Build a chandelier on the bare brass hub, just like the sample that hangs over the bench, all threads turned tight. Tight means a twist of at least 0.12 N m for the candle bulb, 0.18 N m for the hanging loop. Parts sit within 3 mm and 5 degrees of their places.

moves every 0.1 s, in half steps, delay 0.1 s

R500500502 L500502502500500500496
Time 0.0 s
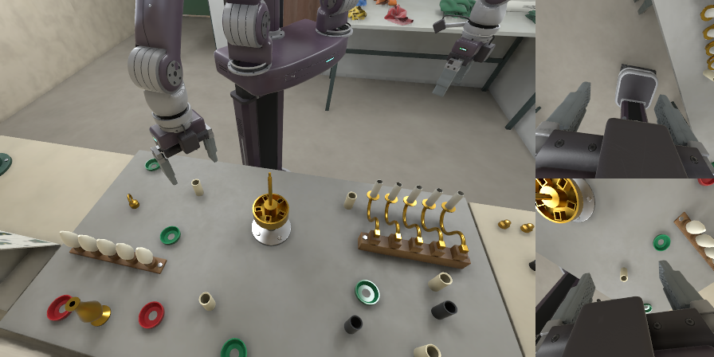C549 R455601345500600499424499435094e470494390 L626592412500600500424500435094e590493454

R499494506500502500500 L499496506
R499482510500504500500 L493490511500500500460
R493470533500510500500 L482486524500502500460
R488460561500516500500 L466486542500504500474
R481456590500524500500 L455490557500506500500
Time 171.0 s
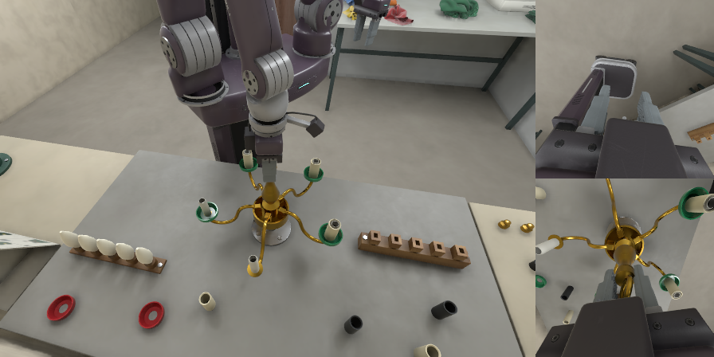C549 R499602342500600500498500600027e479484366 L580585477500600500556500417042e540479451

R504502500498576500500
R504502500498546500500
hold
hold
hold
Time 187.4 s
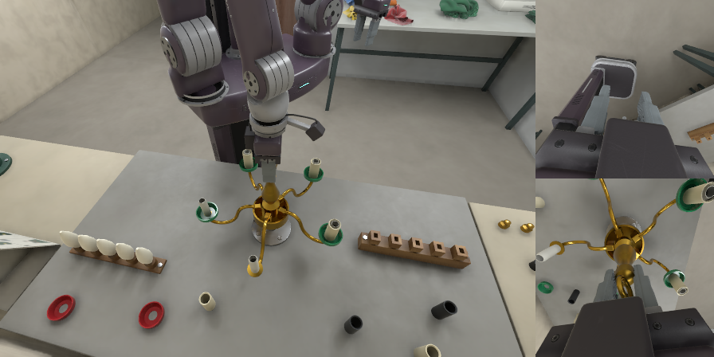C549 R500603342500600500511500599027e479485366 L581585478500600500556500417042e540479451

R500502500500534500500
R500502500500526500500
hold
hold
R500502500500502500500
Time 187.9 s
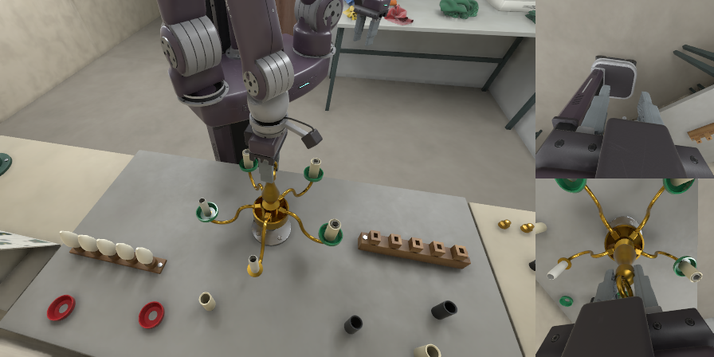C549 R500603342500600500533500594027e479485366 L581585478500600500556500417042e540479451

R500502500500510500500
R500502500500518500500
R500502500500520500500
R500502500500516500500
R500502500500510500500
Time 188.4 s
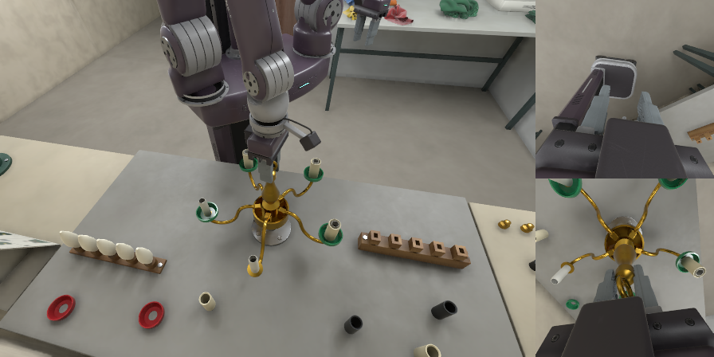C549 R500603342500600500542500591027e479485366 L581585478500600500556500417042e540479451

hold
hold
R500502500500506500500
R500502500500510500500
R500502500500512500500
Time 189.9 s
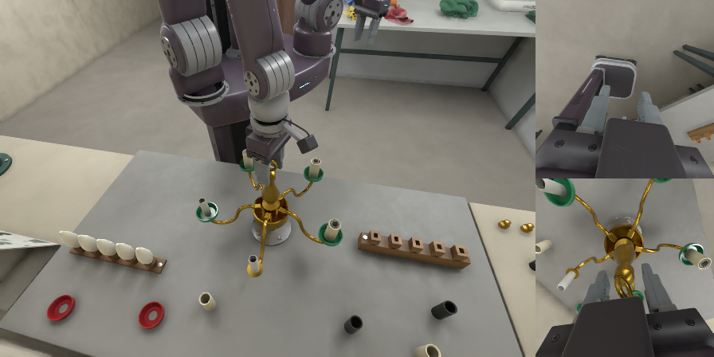C549 R500603342500600500552500585048e479485366 L581585478500600500556500417042e540479451

R498452500
R496438498500498500500
R479436492500486500500
R456446486500466500500
R423474473502440500500
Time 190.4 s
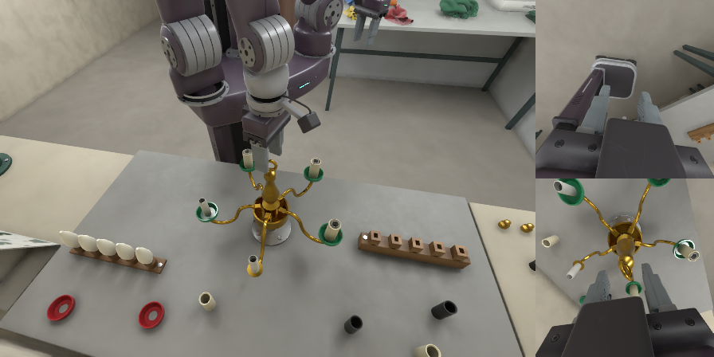C549 R498590342500600500549500587048e471479374 L581585478500600500556500417042e540479451

R396506464502418500503
R388528463500402502500
R394538464500398502500
R400544468500396502500
R407548469500396502500
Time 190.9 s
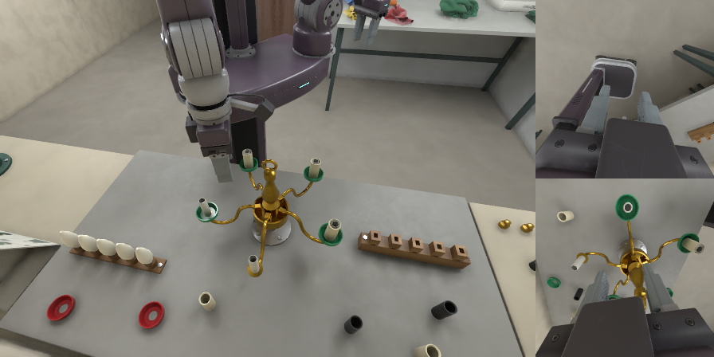C549 R477589334501600500488500599051e463478373 L580585478500600500556500417042e540479451

R411550471498396502500
R411552471498396500503
R411556471498394500500
R411560473498396502500
R411564471498396502500
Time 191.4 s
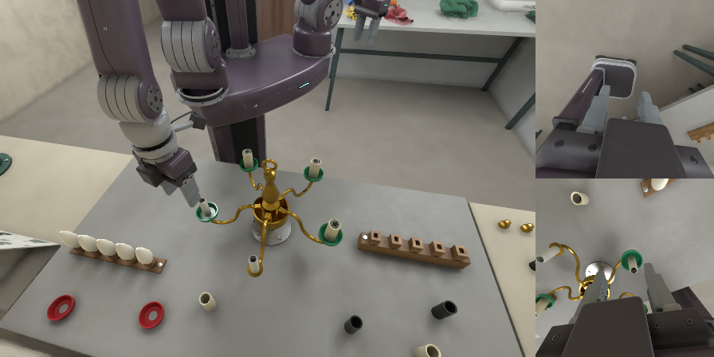C549 R451603325502600500409502541054e454485357 L581585478500600500556500417042e540479451

R409568471498396502500
R407576469498398502500
R407582469498404502500
R415584472498416502500
R430578479498432502500
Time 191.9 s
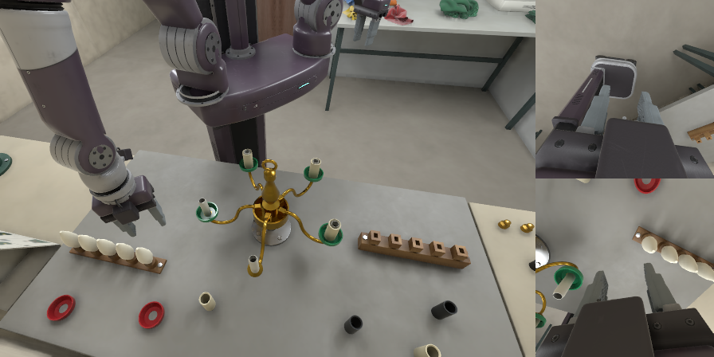C549 R428620317501600501411501454054e437500342 L580585477500600500556500417042e540479451

R452560487498454502500
R475540492498474502500
R492522499498488502500
hold
R500502502
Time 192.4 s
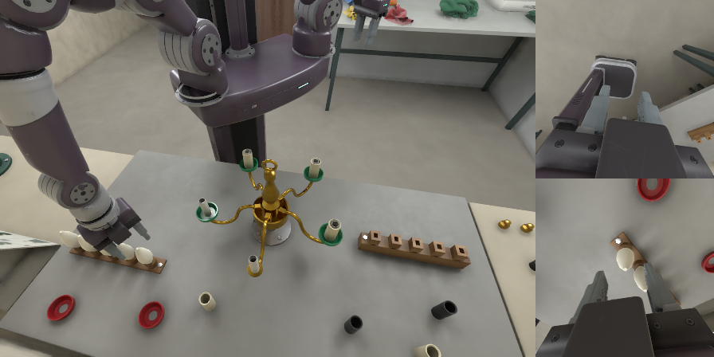C549 R417634313501600500434501425054e428513335 L580585477500600500556500417042e540479451

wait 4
R502502502
hold
hold
hold
R500514498
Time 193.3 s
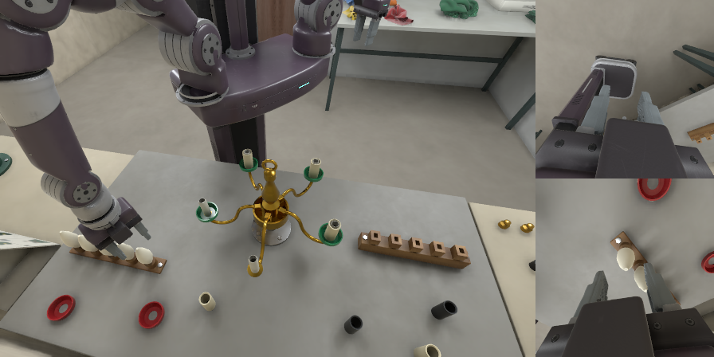C549 R417634314500600500435500424054e428513335 L580585477500600500556500417042e540479451

R500528496
R500546498
R500558498
R500566502
R500564502
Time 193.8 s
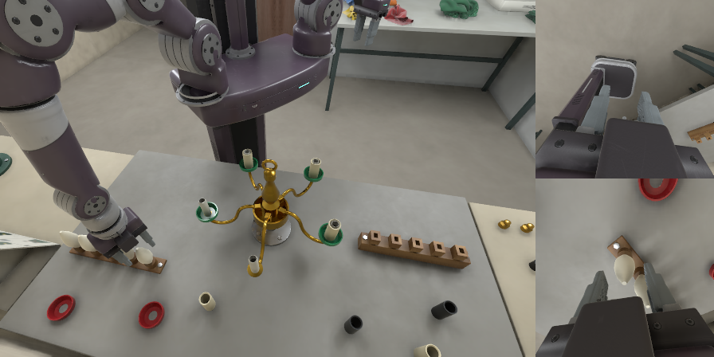C549 R416642313500600500435501424054e426520332 L580585477500600500556500417042e540479451

R502552502
R502538502
R502520502
hold
hold
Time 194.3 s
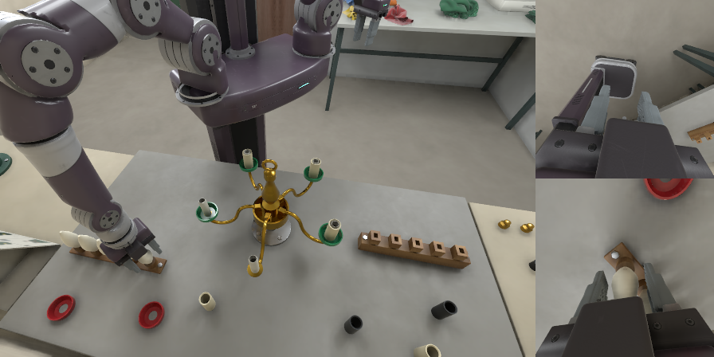C549 R416654313500600500434500424054e424530329 L580585477500600500556500417042e540479451

R500500500500500500460
R500502500500500500460
R500502500500500500460
R500502500500500500490
R500500500500500500490
R502488500500500500490
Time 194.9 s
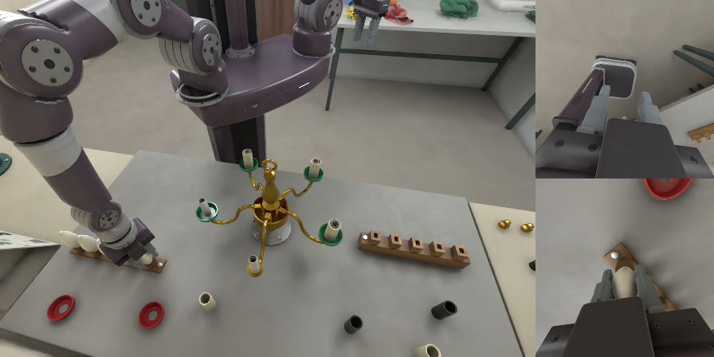C549 R416654313500600500435501424033e424530329 L580585477500600500556500417042e540479451

R504472500498498500500
R518448502498490500500
R541432504500480500500
R573430507502464500500
R601436508502450500500
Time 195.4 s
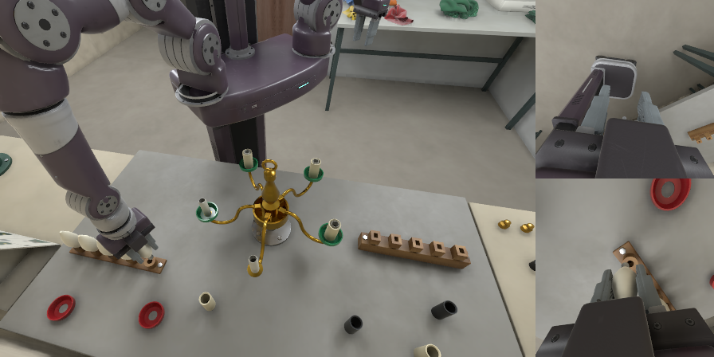C549 R422642313500600500442499418033e429521331 L580585477500600500556500417042e540479451

R618442511502442500500
R624448512502438500500
R624454512502432498500
R624456512504426498500
R624460512504416498500
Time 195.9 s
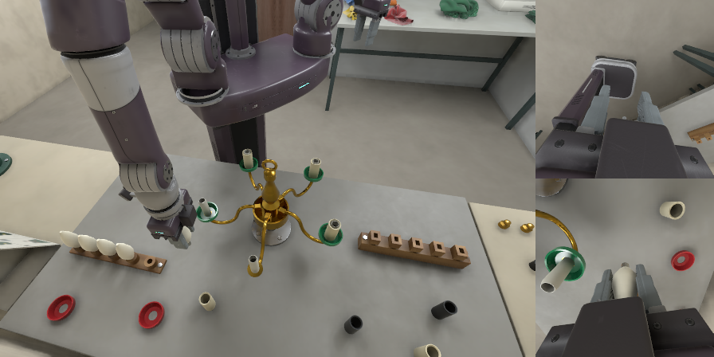C549 R452627316498600500494500400033e452506335 L581585477500600500556500417042e540479451

R622462510504406498500
R620464510504398498500
R618466511504396498500
R618468511504396496500
R618468511506396495500
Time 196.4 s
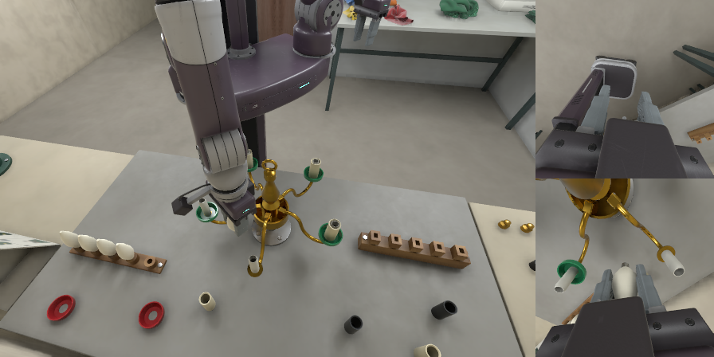C549 R483617318497600501572503430033e474498342 L581585477500600500556500417042e540479451

R622468510506396497500
R623470508504398498500
R628472510504402496500
R628474510506410495500
R620480510504422498500
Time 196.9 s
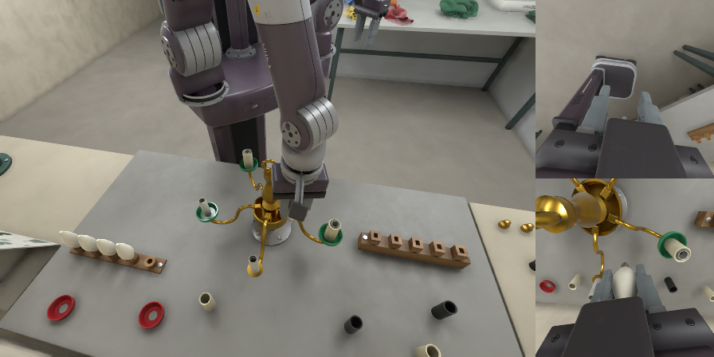C549 R515609321497600501599503513033e490496350 L581585477500600500556500417042e540479451

R605490508504436498500
R575502507502456498500
R543510504502474498500
R518510502
hold
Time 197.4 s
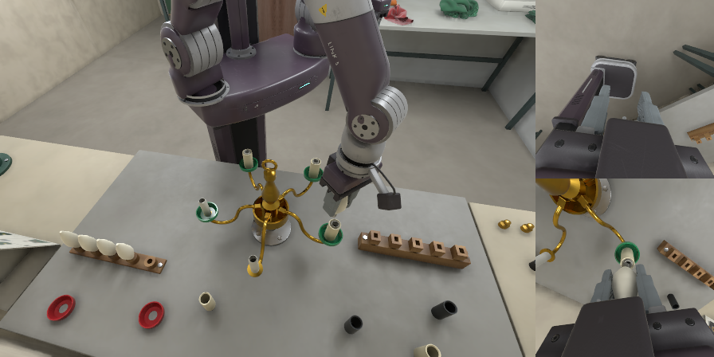C549 R536607323496600502585502553033e501500352 L581585477500600500556500417042e540479451

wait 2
R498502500
hold
R496502500
R496502498
hold
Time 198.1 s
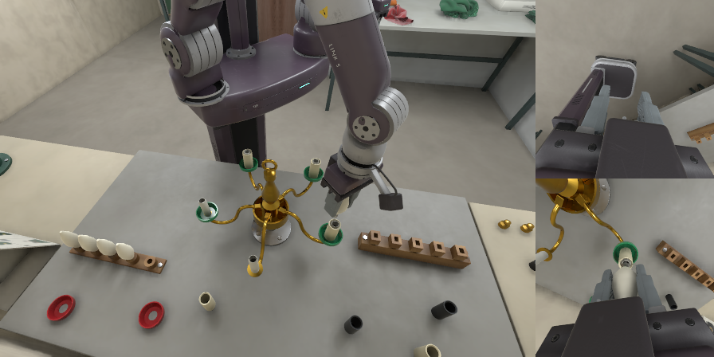C549 R536608323497600502585502553033e501501352 L581585477500600500556500417042e540479451

hold
hold
R500506498
R503512494500500498500
R505518491
R503520494498500498500
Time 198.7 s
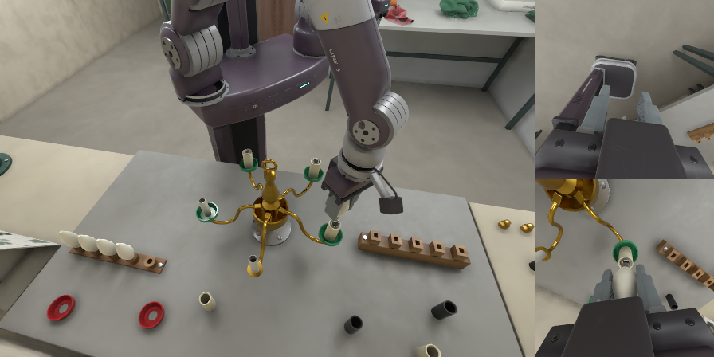C549 R536609322497600502585501553033e502502351 L581585478500600500556500417042e540479451

R502518496
R500514498
R498510500
R496510502
R496510502
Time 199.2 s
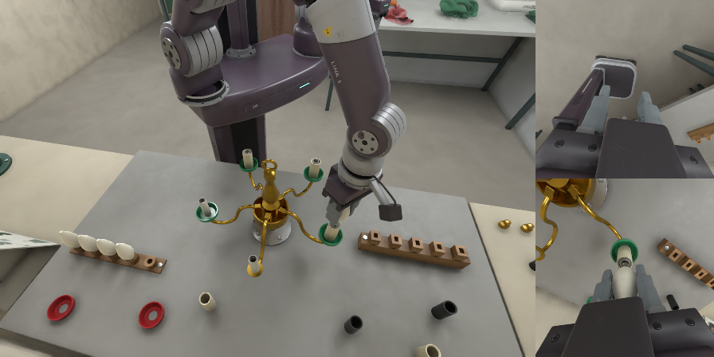C549 R537613321498600501585501553033e503504350 L581585477500600500556500417042e540479451

R498508500
R498504500
hold
hold
hold
R498506500500500500505
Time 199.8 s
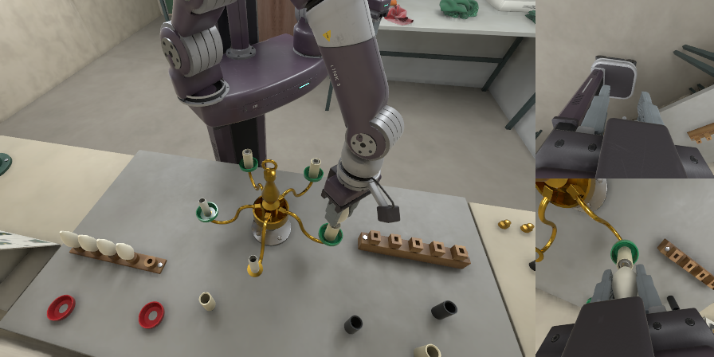C549 R537614321498600501585501553033e504505350 L581585477500600500556500417042e540479451

R498510500
R498510500
R498508500500504500500
R498506500500526500500
R498504500498554500500
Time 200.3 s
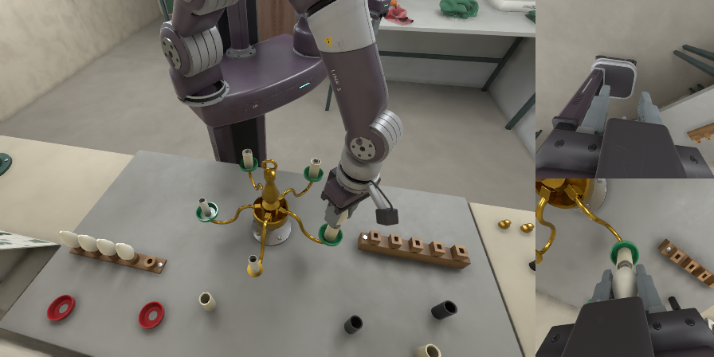C549 R537615321497600501586502551033e504506349 L581585477500600500556500417042e540479451

R498504502496586502500
R498504502496608502500
R498504502496620502500
R496504502496622502500
R496504502496622502500
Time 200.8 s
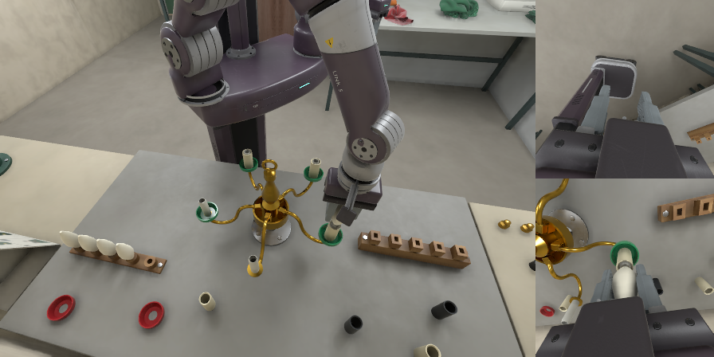C549 R537615321497600502597503477033e505507349 L581585477500600500556500417042e540479451

R496504502496622502500
R496504502496622504500
R496504502496622504500
R496504502498622502500
R496504502498622502500
